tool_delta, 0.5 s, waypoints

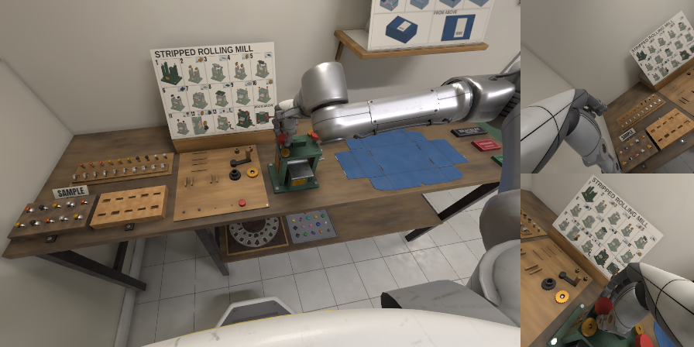R 70 404 457, 1 100 0, -34 1 94, 28, tips 15 27 134, 26 72 136, 6 70 135, -11 47 60. L -569 156 219, 0 100 0, 16 0 -99, 104, tips 9 10 133, 25 -112 135, 6 -113 135, -11 -113 131. Base. Head -9 51. Camera 601, 0 78 62, 100 0 0

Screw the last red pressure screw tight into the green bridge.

R500500500500500386482t503534488i497482494m500484493r500498504 L500501500 B500500501
